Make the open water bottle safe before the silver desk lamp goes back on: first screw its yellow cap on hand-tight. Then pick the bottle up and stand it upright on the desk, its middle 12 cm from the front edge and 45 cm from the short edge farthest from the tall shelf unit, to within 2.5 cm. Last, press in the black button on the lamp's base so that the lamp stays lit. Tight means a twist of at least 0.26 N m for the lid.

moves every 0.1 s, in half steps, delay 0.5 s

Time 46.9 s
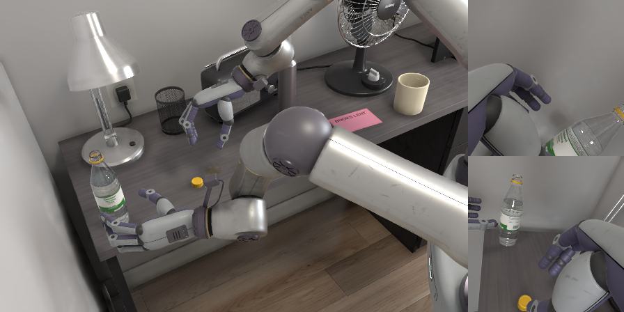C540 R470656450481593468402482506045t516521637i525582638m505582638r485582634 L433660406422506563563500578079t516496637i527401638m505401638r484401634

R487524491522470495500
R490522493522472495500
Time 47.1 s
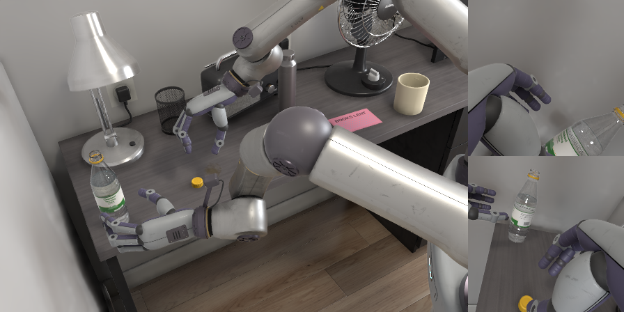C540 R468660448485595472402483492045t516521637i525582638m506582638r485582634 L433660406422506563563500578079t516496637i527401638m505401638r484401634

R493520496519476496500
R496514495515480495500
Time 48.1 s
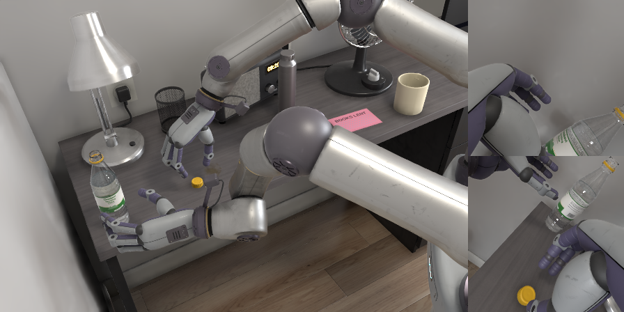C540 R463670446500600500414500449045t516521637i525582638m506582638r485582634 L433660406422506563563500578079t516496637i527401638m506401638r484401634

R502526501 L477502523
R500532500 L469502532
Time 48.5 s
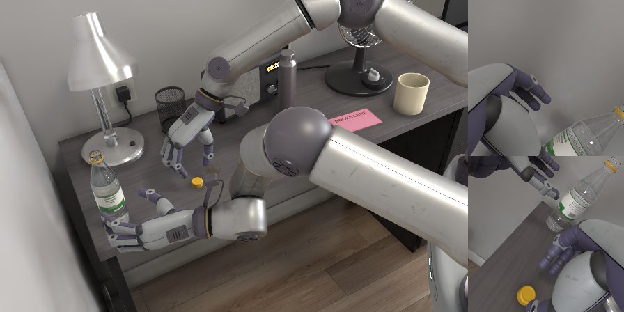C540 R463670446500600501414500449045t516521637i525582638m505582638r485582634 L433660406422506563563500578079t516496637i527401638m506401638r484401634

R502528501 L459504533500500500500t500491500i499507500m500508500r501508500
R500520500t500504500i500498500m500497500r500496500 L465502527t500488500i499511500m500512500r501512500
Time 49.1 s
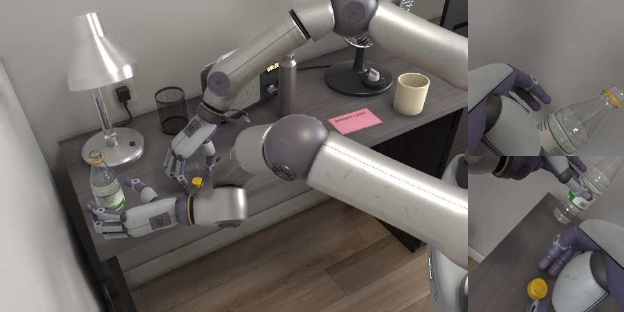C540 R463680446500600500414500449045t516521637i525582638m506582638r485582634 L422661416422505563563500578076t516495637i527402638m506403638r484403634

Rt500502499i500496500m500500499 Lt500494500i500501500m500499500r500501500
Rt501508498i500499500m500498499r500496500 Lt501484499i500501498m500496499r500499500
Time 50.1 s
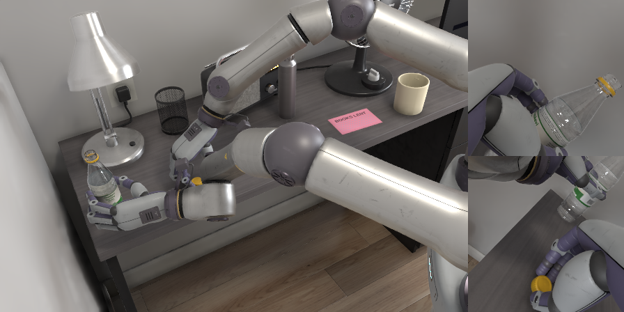C540 R463682446500600501414500449020t517533637i524569638m506570638r487564634 L418661420422506563563500578047t517484637i525420638m505420637r486421634

L500492500
R502498501500498500500 L502484501
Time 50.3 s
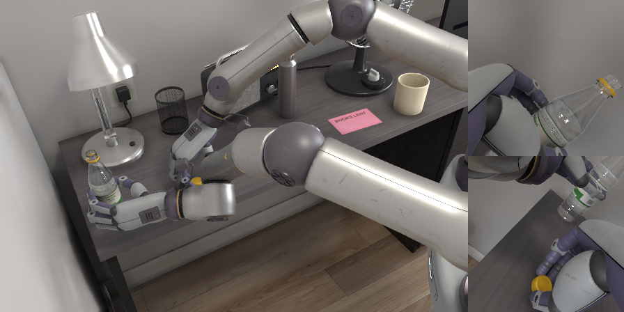C540 R463682446500600501414500449020t517533637i524569638m505570638r487564634 L418661420422506563563500578045t517484637i525422638m506422637r486422634

R504488501500496500500 L503478502502502501500
R508472503500494500500t501517495i499491497 L513476506502506501500
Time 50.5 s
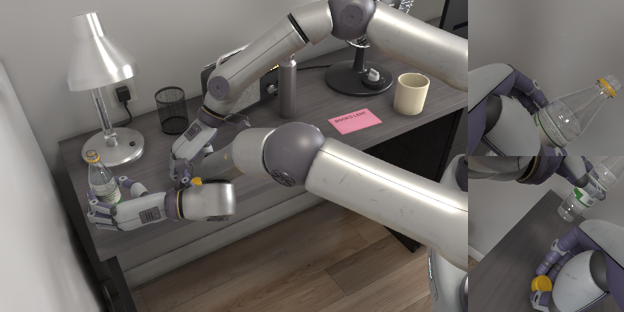C540 R463682446500600501414500449020t517533637i524569638m505570638r487564634 L418661420422505563563500578045t517484637i525423638m506423637r486423634

R511458505500492500500t501513497i499493498m500493498 L526476512500510500500
R517446507502490501500 L542480520500518500500
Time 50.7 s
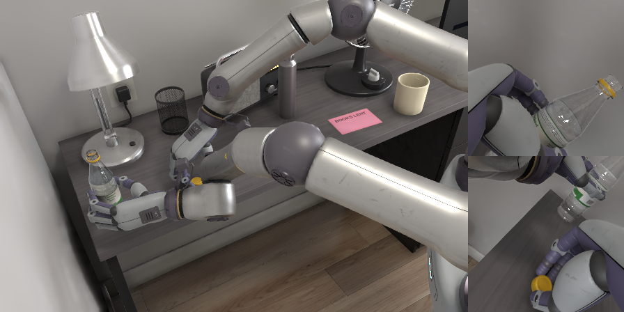C540 R463682446500600501414500449020t517533637i524569638m505570638r487564634 L418661420422506563563500578045t516484637i525423637m506423638r486423634

R523434508502488501500 L555486526500524500500
R528432511503486499500t501514496 L564494530500526500500t502479497i499510498
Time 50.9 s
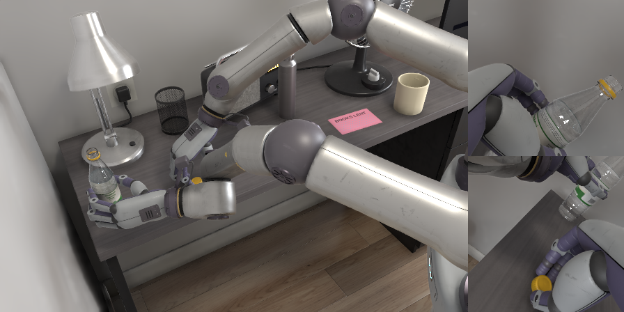C540 R463681446500600501415500448020t517533637i524569638m505570638r487564634 L418659420423506563563500578045t516484637i525423637m506423638r486423634

R533432515501486498500 L568498531500528500500
R538430515501486498500 L573500534500532500500
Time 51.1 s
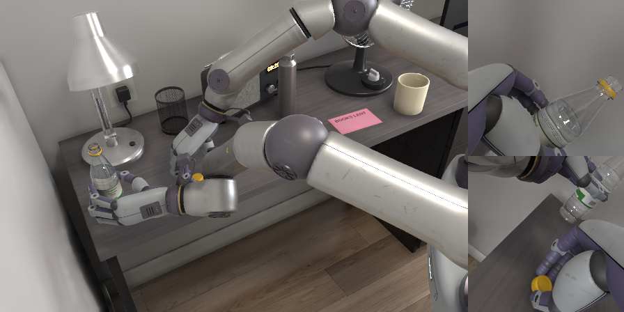C540 R464678447500600501416500446020t517533637i524569638m505570638r487564634 L420657421424505565565500576045t516484637i525423637m506423638r486423634

R541434515501486498500t501516495i499492497 L572498536500532500500
R542434513500486500500t501518495i499491497m500491497 L577500536500532500500
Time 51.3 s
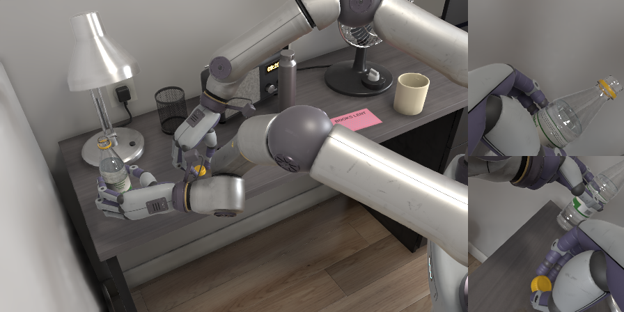C540 R466671447499600501418500442021t517533637i524569638m505570638r487564634 L426655424430505571571500570045t516484637i525423637m505423638r486423634

R543436514500486500500t501516495i499492497m500492496 L575498535502532501500
R547438516501484498500t501517495i499491497m500491496 L571500534500532500500
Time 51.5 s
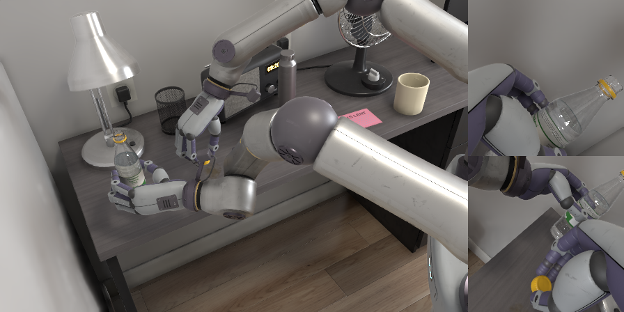C540 R470664449499600502422501438021t517533637i524569638m505570639r487564634 L433655428437505578578500563045t516484637i525423638m505423638r486423634

R549440516501484498500t501519494i499490497 L570500536500532500500
R549442516501484498500 L570500536500532500500t503479496
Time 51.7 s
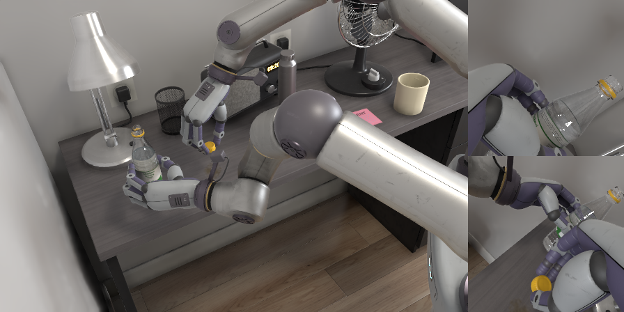C540 R474656451499600503425501434021t517533637i524569638m506570639r487564634 L442655432447506585585500553045t516484637i525423638m506422638r486423634

R549442516500482500500 L572502536500532500500
R552444515500480500500 L574502537500532500500
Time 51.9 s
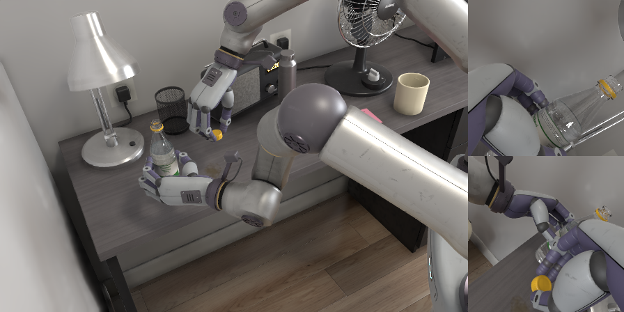C540 R479649452498600503429501430020t517533637i524569638m506570639r487564634 L451655436458506590591500542045t516484637i525423638m505422638r486423634

R553446513501476498500 L576502538500532500500
R547454509499474497500 L570502536500530500500
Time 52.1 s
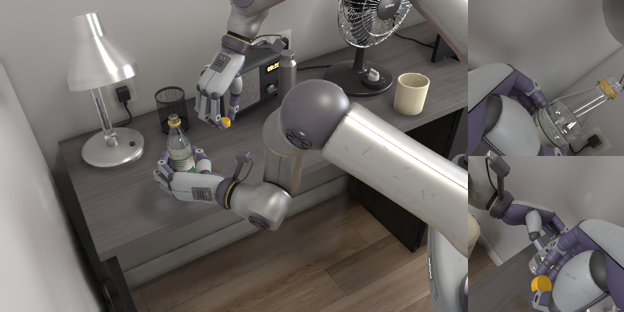C540 R484642454498600503433501426020t517533637i524569637m505570638r487564634 L459655440469506595595500531045t516484637i525423638m506422638r486423634

R536468504498474496500 L558506531500528500500
R520482499498474496500 L550510526500524500500
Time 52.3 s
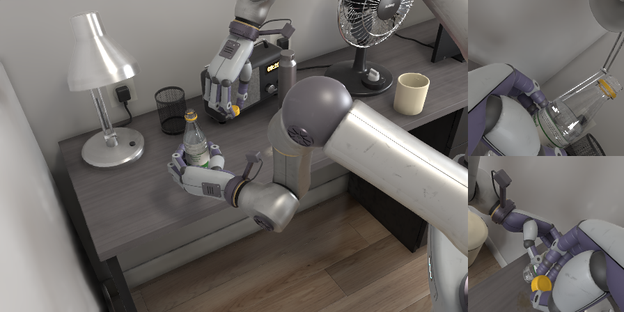C540 R490635456498600504438502421020t517533637i524569637m506570638r487564634 L468655444480506598598500520045t516484637i525423638m506422638r486423634

R504496493498474496500 L538514518501518498500
R490508486498474496500 L525518514500510500500
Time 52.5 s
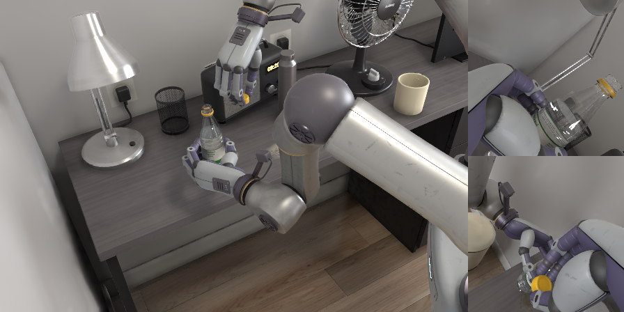C540 R496629457497600504445502417020t517533637i524569637m506570638r487564634 L477655448492506600600500508045t517484637i525423638m506422638r486423634

R479516481498474496500t500513496i500493498m500492497 L512518508500506500500
R473522482497478498500 L505514503
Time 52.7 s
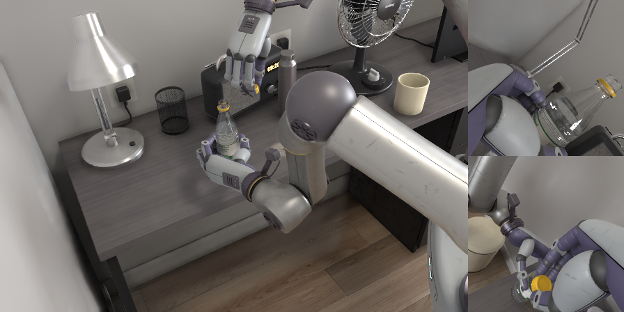C540 R501625458498600503454502411020t517533637i524569637m506570638r487564634 L485656452503506600600500497045t517484637i525423638m506422638r486423634

R472524484498482499500 L498508499
R479518489500488500500 L498504499
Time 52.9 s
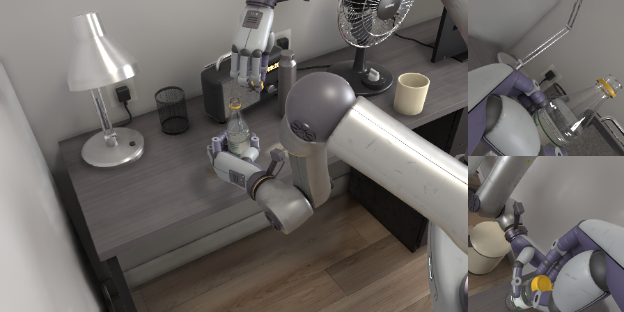C540 R502623458498600502463502407020t517533637i524569637m506570638r487564634 L490657455512506599599500488045t517484637i525423638m505422638r486423634

R485512490500494500500
hold
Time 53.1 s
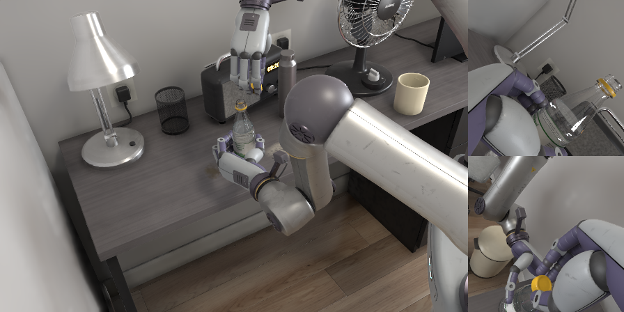C540 R501624456500600502472501404020t517533637i524569637m505570638r487564634 L493659456515506599599500485045t517484637i525423638m505422638r486423634

L500500500
hold
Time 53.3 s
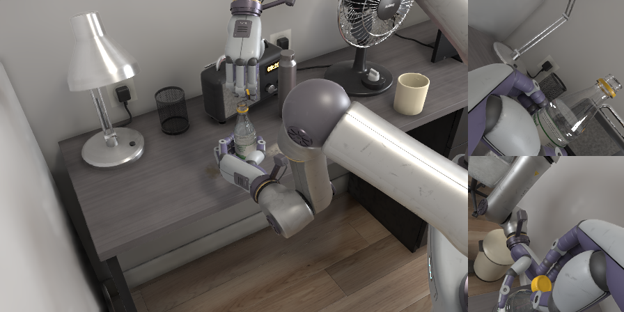C540 R498627454500600500480500402021t516532637i524569637m506570638r487564634 L493661456516505599599500484045t517484637i525423638m505422638r486423634

hold
hold
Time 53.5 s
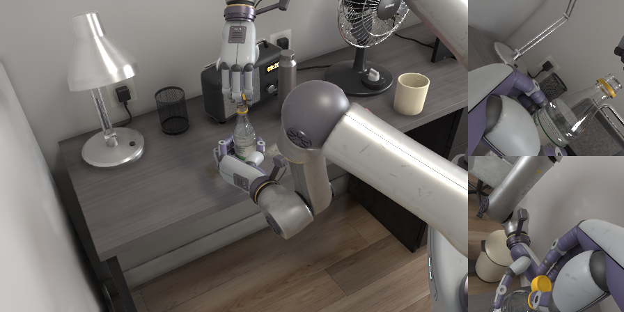C540 R496628453500600501484501401021t516532637i524569637m506570638r487564634 L493661456516505599599500484045t517484637i525423638m505422638r486423634

L502502501
L502504501
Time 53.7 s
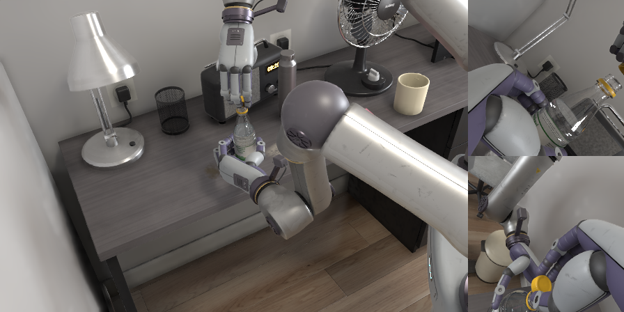C540 R495629452500600500484501401021t516532637i524569637m505570638r487564634 L493661456516505599599500484045t517484637i525423638m505422638r486423634

L500508500
L500498500
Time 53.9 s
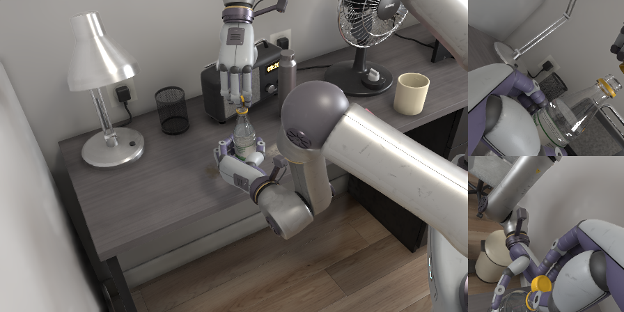C540 R495629452500600500484501401021t516532637i524569637m505570638r487564634 L493661456516505599599500484045t517484637i525423638m505422638r486423634

hold
Lt500480497
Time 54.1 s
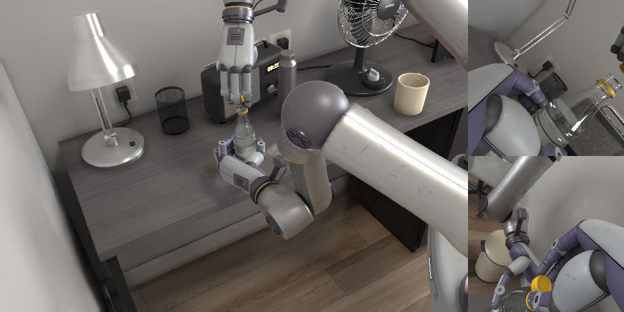C540 R495629453500600500484501401021t516532637i524569637m506570638r487564634 L493661456516505599599500484045t517484637i525423638m506422638r486423634

hold
hold
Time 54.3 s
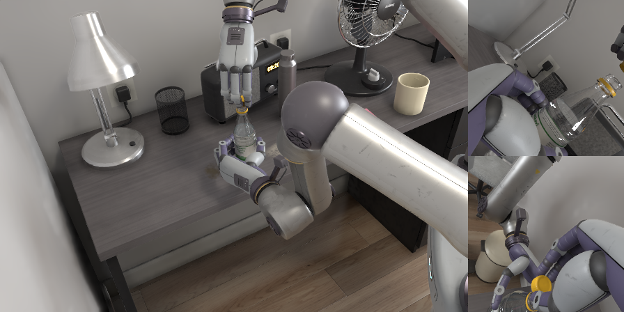C540 R495629453500600500484501401021t516532637i524569637m506570638r487564634 L493662456516505599599500484045t518484637i525422638m506422638r486423634

hold
R499500502
